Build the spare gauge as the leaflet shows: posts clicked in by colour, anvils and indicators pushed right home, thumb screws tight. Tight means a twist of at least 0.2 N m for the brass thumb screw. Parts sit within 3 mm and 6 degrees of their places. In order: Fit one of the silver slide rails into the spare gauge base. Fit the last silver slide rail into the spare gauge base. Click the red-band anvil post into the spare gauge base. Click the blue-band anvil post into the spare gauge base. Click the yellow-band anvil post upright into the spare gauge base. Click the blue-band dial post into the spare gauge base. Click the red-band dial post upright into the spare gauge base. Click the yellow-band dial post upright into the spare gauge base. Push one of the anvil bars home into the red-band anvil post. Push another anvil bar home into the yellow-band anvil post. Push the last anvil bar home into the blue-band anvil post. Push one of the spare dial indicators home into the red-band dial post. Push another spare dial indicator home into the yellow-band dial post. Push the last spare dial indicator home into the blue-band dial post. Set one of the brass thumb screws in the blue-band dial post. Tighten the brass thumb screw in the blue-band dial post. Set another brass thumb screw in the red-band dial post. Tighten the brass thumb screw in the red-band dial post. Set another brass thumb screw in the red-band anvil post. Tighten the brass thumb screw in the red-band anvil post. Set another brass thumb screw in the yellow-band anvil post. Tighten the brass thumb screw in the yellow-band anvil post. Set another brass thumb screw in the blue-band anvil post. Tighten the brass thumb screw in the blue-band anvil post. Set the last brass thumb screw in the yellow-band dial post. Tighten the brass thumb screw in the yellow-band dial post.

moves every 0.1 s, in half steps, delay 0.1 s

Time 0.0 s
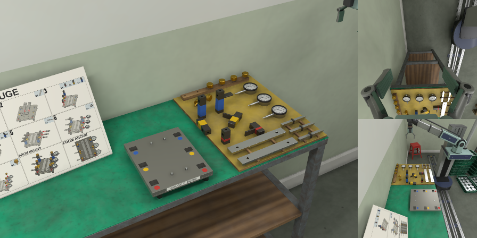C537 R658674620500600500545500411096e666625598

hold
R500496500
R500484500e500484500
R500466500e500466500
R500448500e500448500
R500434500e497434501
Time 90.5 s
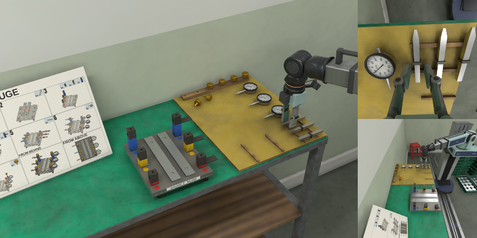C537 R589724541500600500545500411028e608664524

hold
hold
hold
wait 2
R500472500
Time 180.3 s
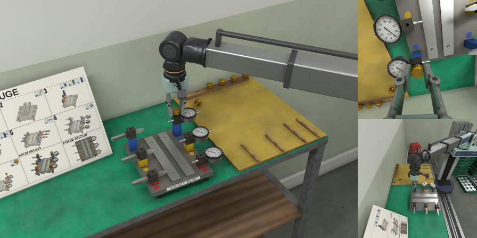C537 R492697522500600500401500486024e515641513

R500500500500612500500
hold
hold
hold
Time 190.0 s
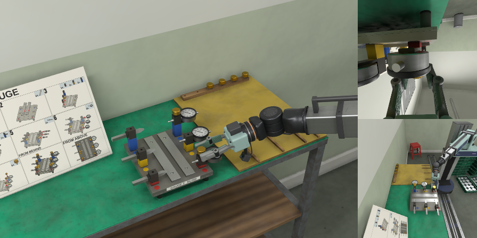C537 R511707483408530474527500404034e585683489

R501496503514500449500
R499498502514500449500
R499498502514502449500
R499498502514502449500
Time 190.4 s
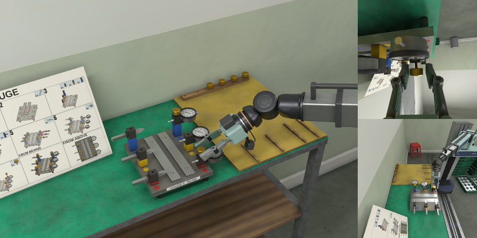C537 R511706483420555477527499404034e580670488

R497498503520478452500
R496498505523432453500
R496498505529390456500
R496498505532362458500
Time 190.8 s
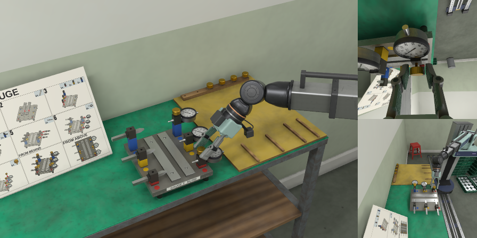C537 R511706483440577477537501407034e568660488

R497498503538352465500
R496496500543350473500
R496498498548350482500
R497498497552350493500
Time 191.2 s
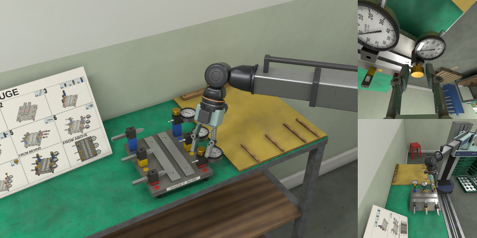C537 R510706484482592465591502459034e544653496

R498498495551348503500
R500500496551348514500
R500502496539350520500
R501502498523350517500
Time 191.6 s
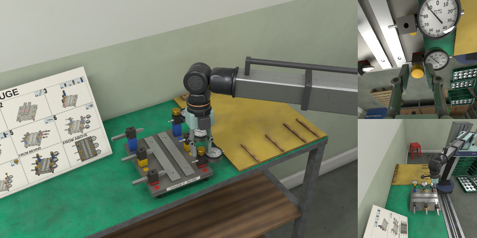C537 R510705484503599488592502540034e532649484

R501500498509382509466
R500500500504440502500
R498500499502514501500
R498500499500582500500
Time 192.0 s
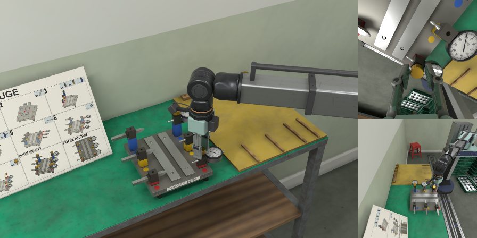C537 R510705483500600500546500589026e534649478

R500500500500628500500
R500500500500650500500
R498500499500658500500
R498500499500662500500
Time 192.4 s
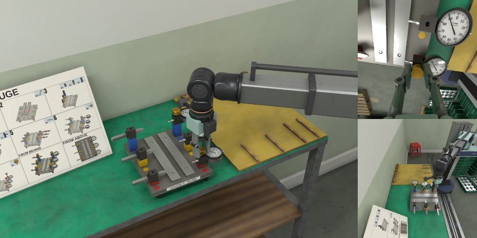C537 R510705483500600500585500552024e534649478

R498500499500662500500
R498500499500662500500
R498500499500662500500
R498500499500662500500
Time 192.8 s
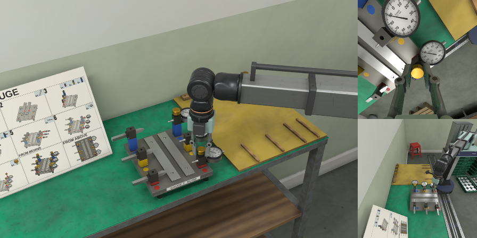C537 R510705483500600500594500467024e534649478

R498500499500662500500
R498500499500662500500
R498500499500662500500
R498500499500662500500
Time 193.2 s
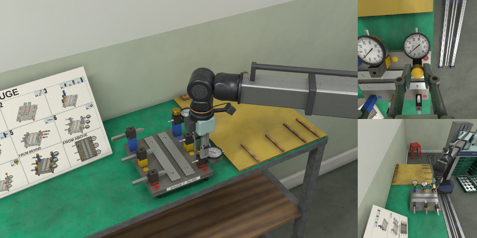C537 R510705483500600500533500406024e534649478

R498500499500662500500
R498500499500662500500
R498500499500662500500
R498500499500662500500
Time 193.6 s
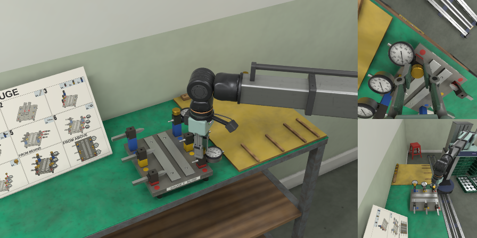C537 R510706483500600500447500415024e534649478

R498500499500662500500
R498500499500662500500
R498500499500662500500
R498500499500662500500
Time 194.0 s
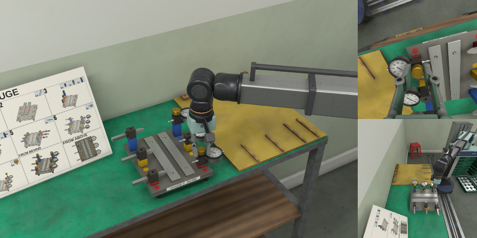C537 R510706483500600500401500488024e534649478

R498500499500662500500
R500500500500662500500
R500500500500662500500
R500500500500662500500
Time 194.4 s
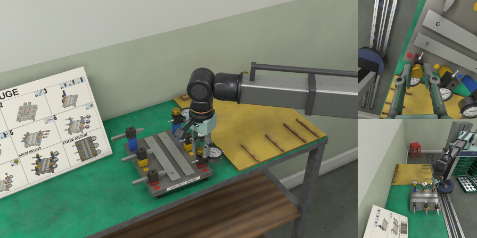C537 R510706483500600500428500570024e534649478

R498500499500636500500
R498500499500588500500
hold
R498500499500514500500
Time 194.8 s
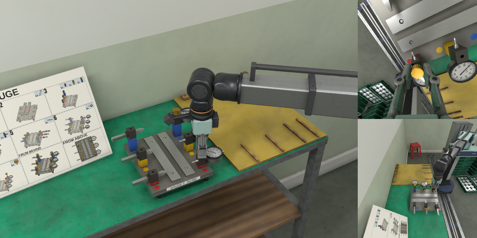C537 R510706483500600500497500600024e534649478

hold
hold
hold
R500500500500486500510
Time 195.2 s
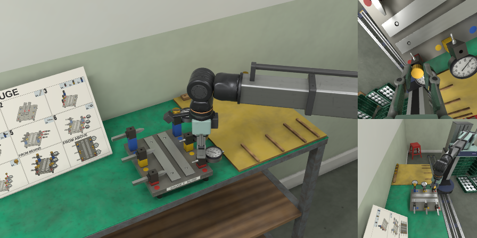C537 R510706483500600500504500600024e534649478

R500500500500466500509
R500500500500424500500
R498500499500386500500
R500500500500356500500
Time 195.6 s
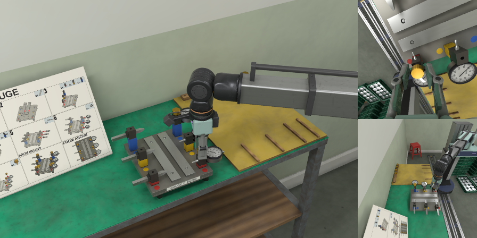C537 R510706483500600500481500598033e534649478

R500500500500344500500
R500500500500340500500
R500500500500338500500
R500500500500338500500
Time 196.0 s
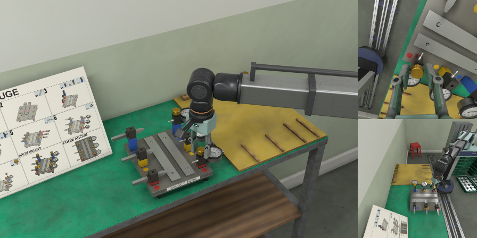C537 R510706483500600500414500551033e534649478

R500500500500338500500
R500500500500338500500
R500500500500338500500
R500500500500338500500
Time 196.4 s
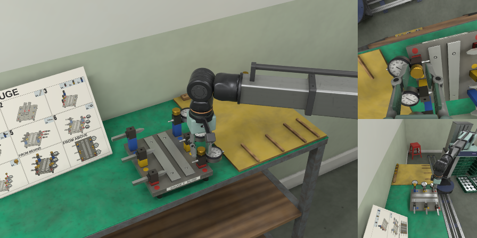C537 R510706483500600500407500464033e534649478

R500500500500338500500
R500500500500338500500
R500500500500338500500
R500500500500338500500
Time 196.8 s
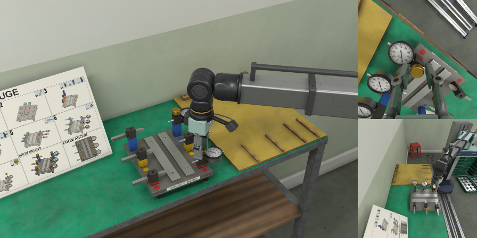C537 R510706483500600500469500405033e534649478

R500500500500338500500
R500500500500338500500
R500500500500338500500
R500500500500338500500
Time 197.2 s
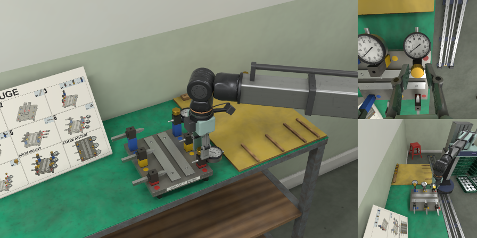C537 R510706483500600500555500417033e534649478

R500500500500338500500
R500500500500338500500
R500500500502338501500
R500500500502338501500
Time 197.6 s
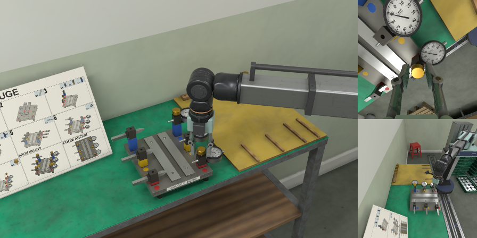C537 R510706483500600500600500491033e534649478

R500500500500338500500
R500500500500338500500
R500500500500350500467
hold
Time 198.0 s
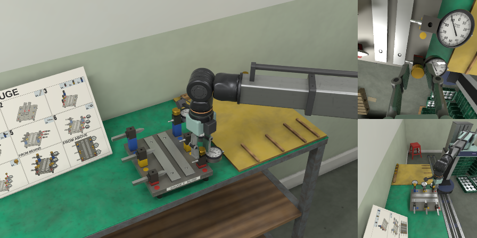C537 R510706483500600500570500572033e534649478

R500500500500468500500
R500500500500548500500
R500500500500606500500
R500500500500642500500
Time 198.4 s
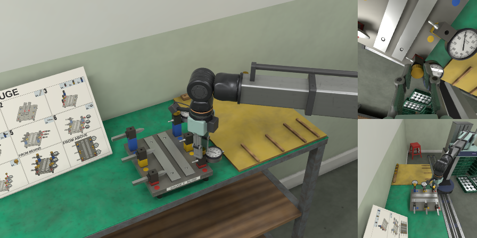C537 R510706483500600500558500582024e534649478

R500500500500656500500
R499500497500662500500
R499500497500662500500
R499500497500662500500
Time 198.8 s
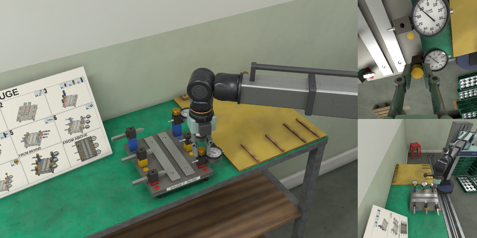C537 R510706484500600500599500511024e534649478

R498500499500662500500
R498500499500662500500
R498500499500662500500
R498500499500662500500
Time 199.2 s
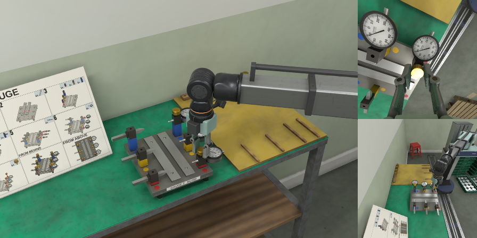C537 R510706483500600500571500429024e534649478

R498500499500662500500
R498500499500662500500
R498500499500662500500
R498500499500662500500
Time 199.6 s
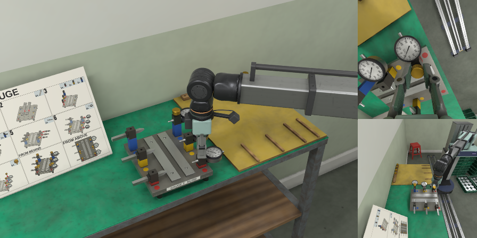C537 R510706483500600500489500401024e534649478

R498500499500662500500
R498500499500662500500
R498500499500662500500
R498500499500662500500
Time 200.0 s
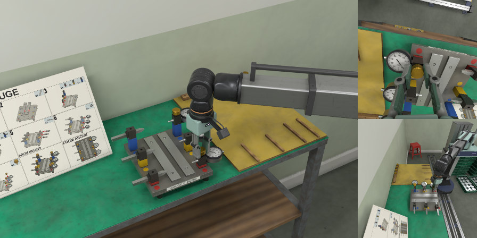C537 R510706483500600500416500446024e534649478

R498500499500662500500
R498500499500662500500
R500500500500662500500
R500500500500662500500
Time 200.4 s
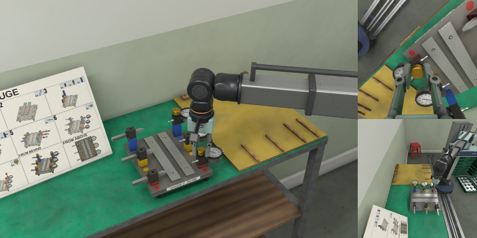C537 R510706483500600500405500532024e534649478

R500500500500662500500
R500500500500662500500
R500500500500654500500
R500500500500614500500
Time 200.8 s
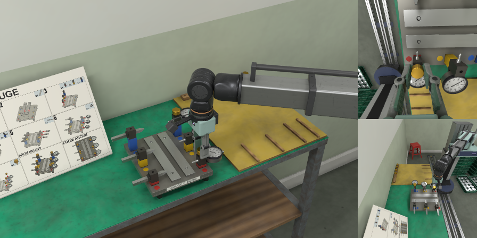C537 R510706483500600500465500594024e534649478

hold
hold
hold
hold
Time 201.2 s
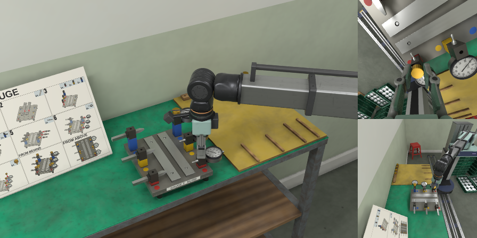C537 R510706483500600500503500600024e534649478

hold
R500500500500488500510
R500500500500468500509
R500500500500426500500
R500500500500386500500
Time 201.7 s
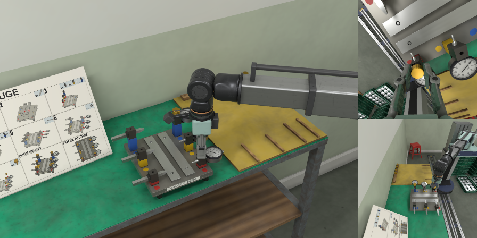C537 R510706483500600500498500600030e534649478

R500500500500356500500
R500500500500344500500
R500500500500340500500
R500500500500338500500
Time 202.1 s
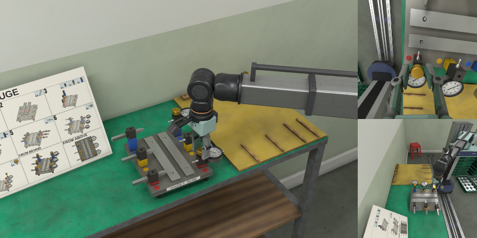C537 R510706483500600500435500576033e534649478

R500500500500338500500
R500500500500338500500
R500500500500338500500
R500500500500338500500
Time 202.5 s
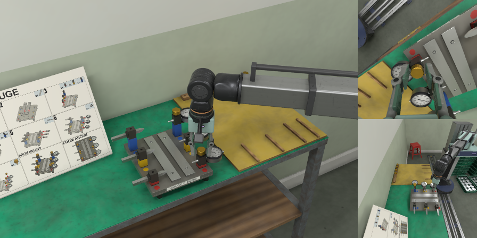C537 R510706483500600500400500497033e534649478

R500500500500338500500
R500500500500338500500
R500500500500338500500
R500500500502338501500
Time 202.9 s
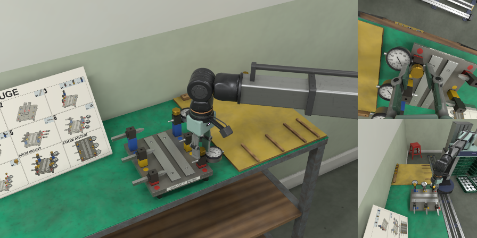C537 R510706483500600500440500420033e534649478

R500500500502338501500
R500500500502338501500
R500500500500338500500
R500500500500338500500
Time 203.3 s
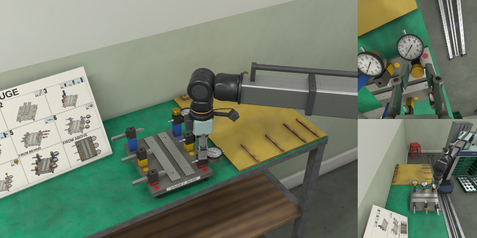C537 R510706483500600500524500403033e534649478

R500500500500338500500
R500500500500338500500
R500500500500338500500
R500500500500338500500
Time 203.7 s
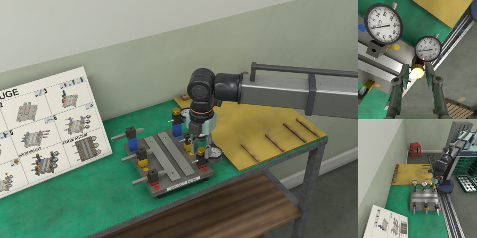C537 R510706483500600500591500458033e534649478

R500500500500338500500
R500500500500338500500
R500500500500338500500
R500500500500348500467
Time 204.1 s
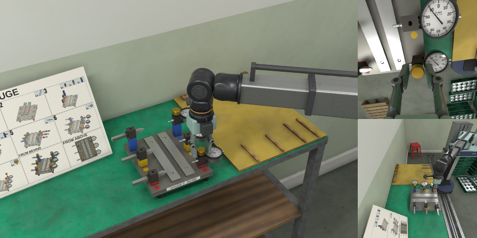C537 R510706483500600500589500545033e534649478

R500500500500402500500
R500500500500470500500
R500500500500550500500
R500500500500606500500
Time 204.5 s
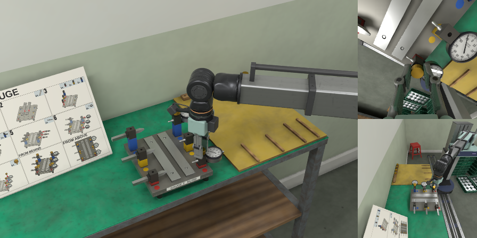C537 R510706483500600500546500589025e534649478

R500500500500642500500
R498500499500656500500
R498500499500660500500
R498500499500662500500
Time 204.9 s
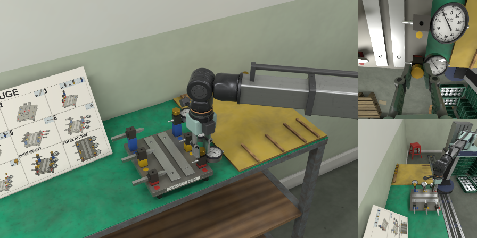C537 R510706483500600500590500543024e534649478

R498500499500662500500
R498500499500662500500
R498500499500662500500
R498500499500662500500
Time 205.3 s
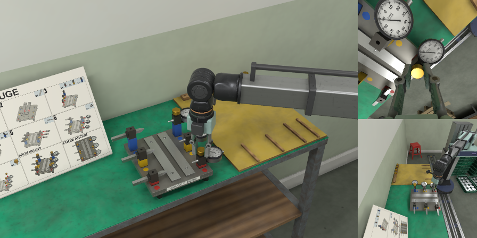C537 R510706483500600500590500456024e534649478

R498500499500662500500
R498500499500662500500
R498500499500662500500
R498500499500662500500
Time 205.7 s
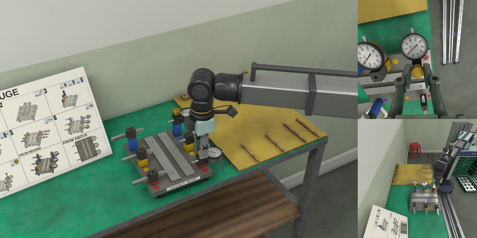C537 R510706483500600500522500403024e534649478

R498500499500662500500
R498500499500662500500
R498500499500662500500
R498500499500662500500
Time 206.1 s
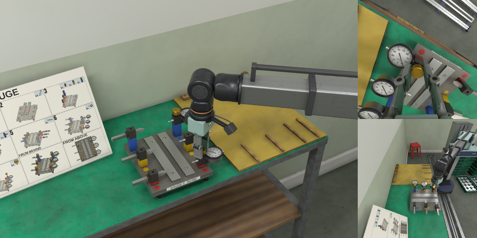C537 R510706483500600500438500422024e534649478

R498500499500662500500
R498500499500662500500
R498500499500662500500
R498500499500662500500
